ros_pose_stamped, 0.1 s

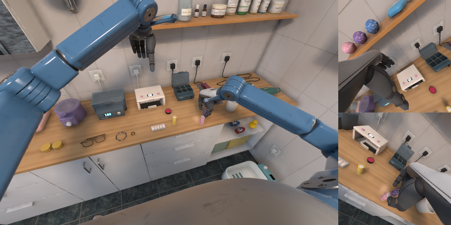R 635 -389 112, 0 1 -100, 100 0 0, 25, tips 22 34 176, 22 99 178, 9 62 105, -14 57 93, -30 55 84. L 825 -119 374, 0 0 -100, -100 0 0, 136, tips 22 15 175, 30 -149 177, 6 -149 178, -18 -150 173, -40 -147 146. Camera 136 -27 692, 67 -19 -72, -28 -96 0
right_pose: {position: {x: 0.6346, y: -0.3893, z: 0.1119}, orientation: {x: -0.707, y: -0.707, z: -0.003, w: 0.001}}
right_gripper: {position: 0.0250}
right_thumb: {thumb_x: 0.0219, thumb_y: 0.0342, thumb_z: 0.1758}
right_index: {index_x: 0.0223, index_y: 0.0994, index_z: 0.1777}
right_middle: {middle_x: 0.0087, middle_y: 0.0615, middle_z: 0.1046}
right_ring: {ring_x: -0.0143, ring_y: 0.0571, ring_z: 0.0927}
right_little: {little_x: -0.0303, little_y: 0.0551, little_z: 0.0838}
left_pose: {position: {x: 0.8248, y: -0.1189, z: 0.3740}, orientation: {x: 0.707, y: -0.707, z: -0.001, w: 0.000}}
left_gripper: {position: 0.1363}
left_thumb: {thumb_x: 0.0215, thumb_y: 0.0155, thumb_z: 0.1753}
left_index: {index_x: 0.0299, index_y: -0.1486, index_z: 0.1769}
left_middle: {middle_x: 0.0057, middle_y: -0.1491, middle_z: 0.1779}
left_ring: {ring_x: -0.0177, ring_y: -0.1499, ring_z: 0.1726}
left_little: {little_x: -0.0398, little_y: -0.1471, little_z: 0.1458}

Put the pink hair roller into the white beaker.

right_pose: {position: {x: 0.6317, y: -0.3938, z: 0.1111}, orientation: {x: -0.708, y: -0.707, z: 0.000, w: 0.003}}
right_gripper: {position: 0.0317}
right_thumb: {thumb_x: 0.0216, thumb_y: 0.0295, thumb_z: 0.1763}
right_index: {index_x: 0.0214, index_y: 0.1034, index_z: 0.1781}
right_middle: {middle_x: 0.0087, middle_y: 0.0617, middle_z: 0.1058}
right_ring: {ring_x: -0.0143, ring_y: 0.0573, ring_z: 0.0939}
right_little: {little_x: -0.0301, little_y: 0.0551, little_z: 0.0848}
left_pose: {position: {x: 0.8253, y: -0.1185, z: 0.3737}, orientation: {x: 0.707, y: -0.707, z: -0.001, w: 0.001}}
